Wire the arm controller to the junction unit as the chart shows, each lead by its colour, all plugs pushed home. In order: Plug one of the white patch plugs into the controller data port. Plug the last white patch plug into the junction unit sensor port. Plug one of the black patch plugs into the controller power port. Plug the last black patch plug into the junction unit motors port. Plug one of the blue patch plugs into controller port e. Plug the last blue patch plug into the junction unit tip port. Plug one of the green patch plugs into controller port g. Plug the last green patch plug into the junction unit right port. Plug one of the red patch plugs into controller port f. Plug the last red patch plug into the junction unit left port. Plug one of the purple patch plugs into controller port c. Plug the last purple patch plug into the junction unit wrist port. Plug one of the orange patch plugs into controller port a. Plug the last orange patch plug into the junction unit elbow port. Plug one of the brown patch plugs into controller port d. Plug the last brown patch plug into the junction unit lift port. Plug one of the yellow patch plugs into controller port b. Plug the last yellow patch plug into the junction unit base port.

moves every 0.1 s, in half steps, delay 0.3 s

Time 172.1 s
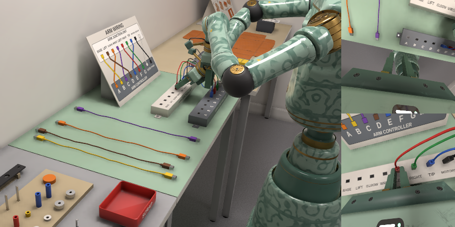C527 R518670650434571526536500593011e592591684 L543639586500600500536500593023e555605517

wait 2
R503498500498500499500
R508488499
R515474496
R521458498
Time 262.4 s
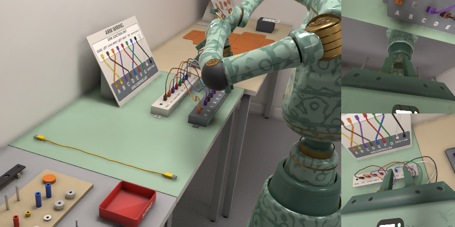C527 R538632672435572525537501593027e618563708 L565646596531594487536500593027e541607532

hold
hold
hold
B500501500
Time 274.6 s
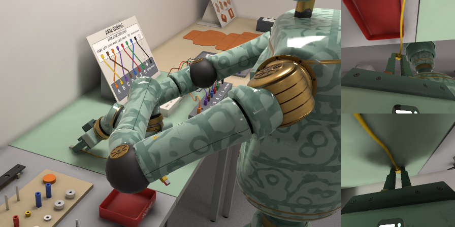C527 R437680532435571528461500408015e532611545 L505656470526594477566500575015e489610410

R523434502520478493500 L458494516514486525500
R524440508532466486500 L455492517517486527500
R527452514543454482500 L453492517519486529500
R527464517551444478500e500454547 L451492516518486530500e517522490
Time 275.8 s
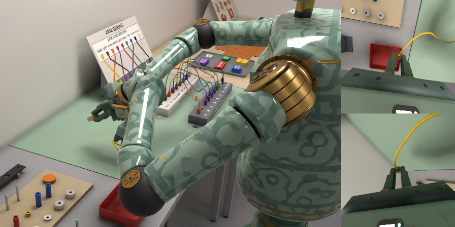C527 R452653540433570526547566442015e533588576 L478652480475596509540502591015e496619405

R534474545558438478500 L506486549507500518500
R536474546559438477500 L509486549507500518500
R535476548558440475500 L509486549507500518500
R532476548557442477500e534462535 L506486549507500518500
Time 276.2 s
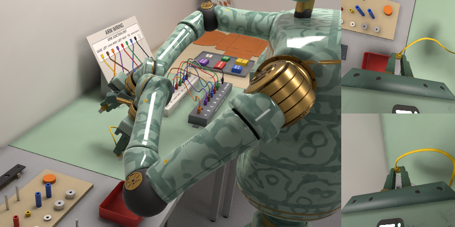C527 R459646548433570525574567510015e538572585 L475649490457589517536500593015e498624413

R535476548557440477500e543484544 L508486550507500518500
R534476545555442479500e545486543 L509484549505500516500
R529478538547452483500e538490533 L509484549507500515500
R520484530535464486500e529494524 L507486545507500515500
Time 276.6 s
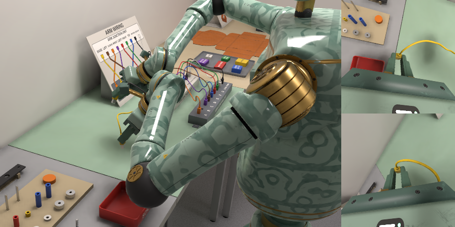C527 R467641559434571525564536568015e546564593 L477646501446581521536500593015e498626423

R511492518521478491500 L507490535505502514500
R506496509511488495500 L506492526505502511500
L503494517
L502496507502500501500
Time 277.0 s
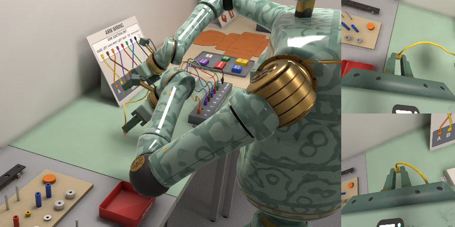C527 R472637567434571525539504592015e552562599 L478643511437574524536500593015e499627431

L502498501
hold
hold
hold
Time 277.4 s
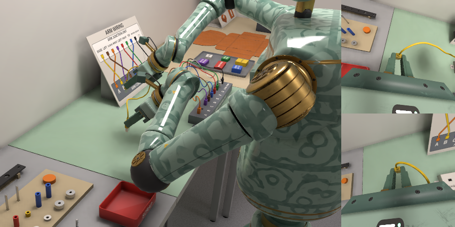C527 R473637567434571525536501593015e553561599 L479642514434571526536500593015e499627433

hold
L500500497
hold
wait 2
B500499500
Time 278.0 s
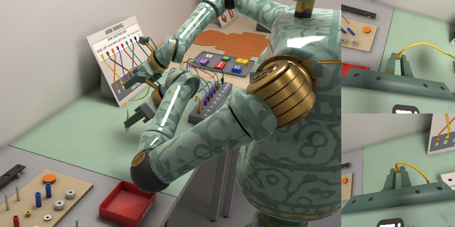C527 R473637567434571525536501593015e553561599 L479642514434571526536500593015e499627433

B499494500
B498488500
B497482500
B496475500
B495469500
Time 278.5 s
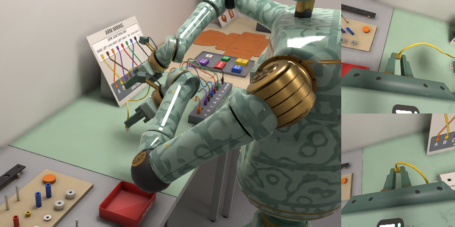C527 R473637569434571525536500593015e553561600 L480642515434571526536500593015e499627434

B494464500
B494460500
B493455500
B492452500
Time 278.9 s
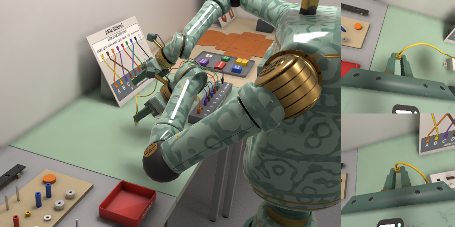C527 R480637579434571525536500593015e559561609 L486642526434571526536500593015e505627443

B492450500
B492448500
B491446500
B491447500
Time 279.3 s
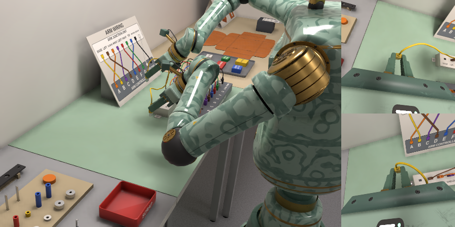C527 R492637600434571525536501593015e572561631 L498642546434571526536500593015e518627465

L503498500 B492448500
B492449500
B492451500
B493454500
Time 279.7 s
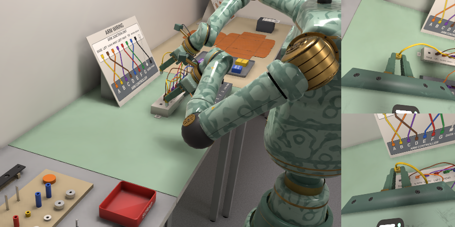C527 R503637618434571525536501593015e581561647 L509642565434571526536500593015e527627481

B493457500
B494463500
B495467500
B495472500
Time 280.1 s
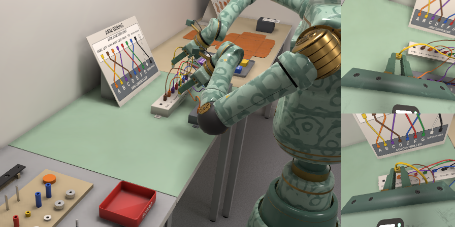C527 R514637637434571525536501593015e592561666 L520642583434571526536500593015e538627500

B496479500
B498485500
B499491500
hold
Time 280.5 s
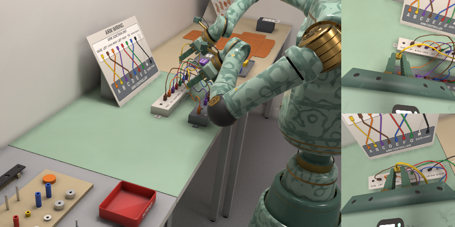C527 R521637650434571525536501593015e601561681 L528642596434571526536500593015e547627515

hold
hold
hold
hold
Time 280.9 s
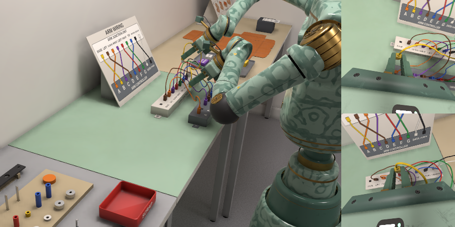C527 R522637651434571525536501593015e602561683 L528642598434571526536500593015e548627517

R507506508 L516504505
R515514516e519522519 L535508510
R524522528e532536528 L559516518
R530526537e539534531 L577524524
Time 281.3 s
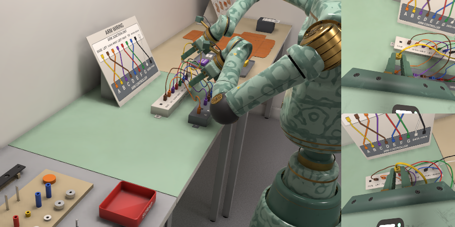C527 R523638652434571525536501593015e603562683 L530642598434571526536500593015e549628517

R528524533e534522525 L572536520
R521520523e522512514 L555550516
R509510511e509508504 L527562510
R502502504e502502501 L504564505
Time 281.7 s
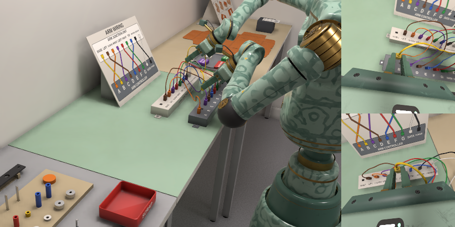C527 R528643659434571525536501593015e610568689 L544648603434571526536500593015e558634524

L482548507
L469522512
L469502512
L479492509
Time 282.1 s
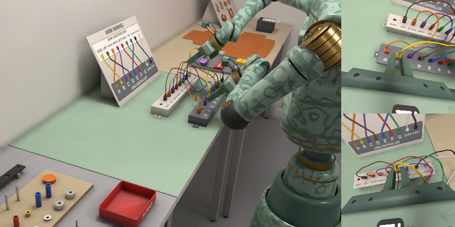C527 R529645660434571525536501593015e611569690 L546661605434570526536500593015e557634523

L489492505
L496494502
hold
hold
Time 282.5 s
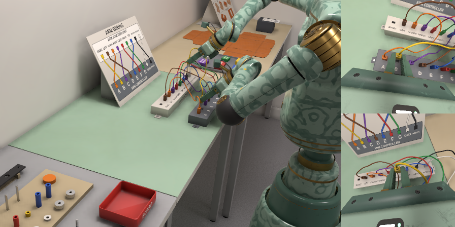C527 R529644660434571525536501593015e611569690 L541661607434571526537500593015e554631524

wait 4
R502498501
hold
hold
R501500498 L500498500
hold
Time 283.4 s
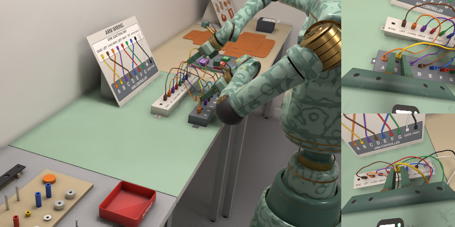C527 R529644661434571525536501593015e611569690 L541660607434571526537500593015e554631524

L504502501
L506506502
L507508500
L507510500500498500500
L507510500
L506508502
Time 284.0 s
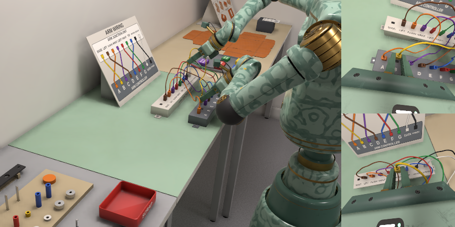C527 R530645660434571525536501593015e611569690 L541661607434571526537500593015e554631525

L504510501
L503510500
L501510498
L501510498
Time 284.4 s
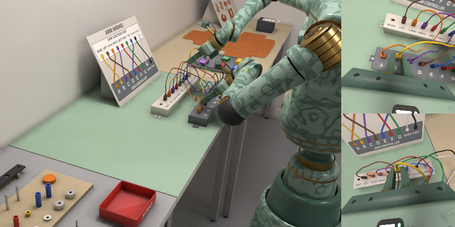C527 R530645660434571525536501593015e611569690 L542663608434571525536500593015e555632525

L500510500
L500512500
L500512500
L500512500
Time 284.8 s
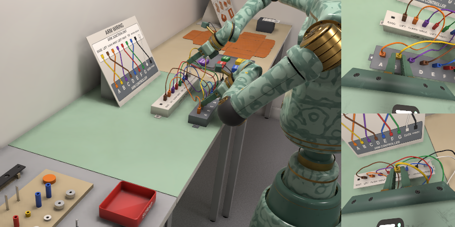C527 R530644660434571525536501593015e611569690 L543666608434571525536500593015e555632525

L500516500
L500518500
L500518500
L500520500
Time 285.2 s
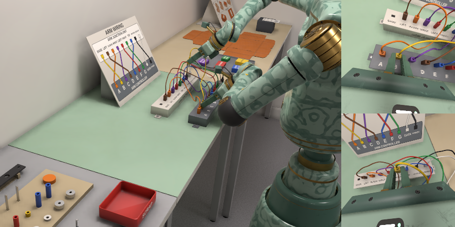C527 R530644660434571525536501593015e611569690 L543667608433570525536500593015e556632525

L500500500498500499500
hold
hold
hold
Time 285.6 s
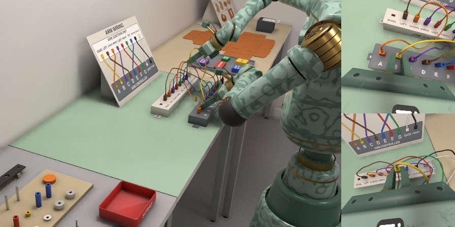C527 R530644660434571525536501593015e611569690 L543668608432569526536500593015e556632525

hold
hold
L500500500500500497515
L500500500500500497512
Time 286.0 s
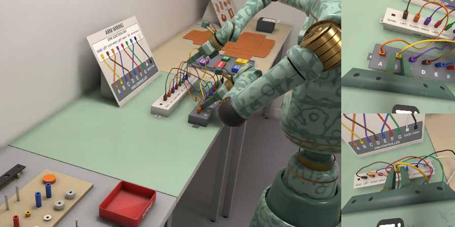C527 R530644660434571525536501593015e611569690 L543668608433570525536500593015e556633525

hold
hold
hold
L503498500
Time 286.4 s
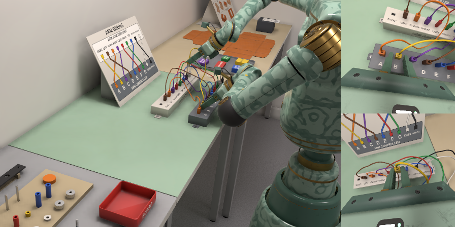C527 R530644660434571525536501593015e611569690 L543668608434571525536500593027e556632525

L504494498
L510484497
L516470492498502499500
L519452484496502492500
L517440477493500482500
L508432469490500473500
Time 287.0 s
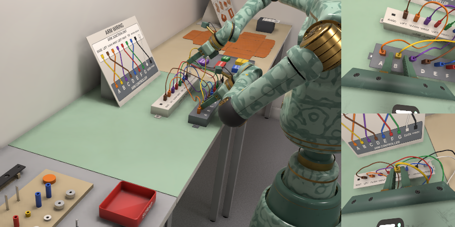C527 R530645660434571525536501593015e611569690 L544666607434571525536500593027e557633525

L501430461488500466500
R500500497 L494446458490500470500e522512511
L486466458491500479500e443460483
R498498493 L484474454490500480500e400426464
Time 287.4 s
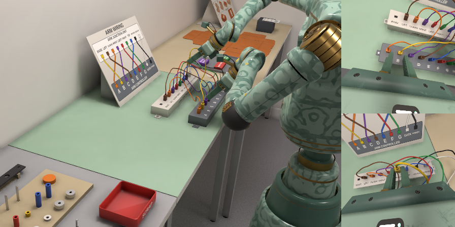C527 R530645660434571525536501593015e611569690 L547654602444580522537500593027e560636524

R490498480 L477480436489500477500e407420441
R481496461 L471484414489498475500e424422414
R470496439 L466486401489498475500e441426397
R461496417 L466488398489500475500e459428390
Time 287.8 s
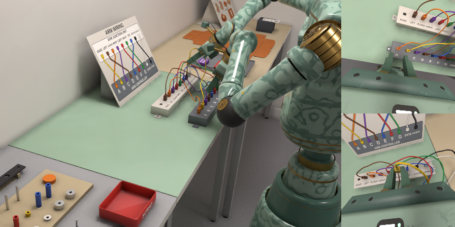C527 R529645659434571525536501593015e609569689 L544645591463592515537500593027e547626517

R456494408 L464488400490500473500e480442396
R455494405 L464486400492498474500
R454494404 L468488405491498476500
R454492404 L473490416491500479500
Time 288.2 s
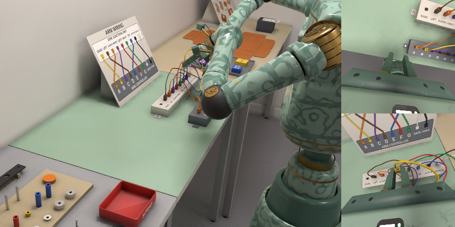C527 R521644644434571525536501593015e596569678 L536642570481598508537500593027e539612495

R456502411 L479492437493500485500
R458512422 L485494459495500489500
R463532446 L493496480
R471552469 L498498493
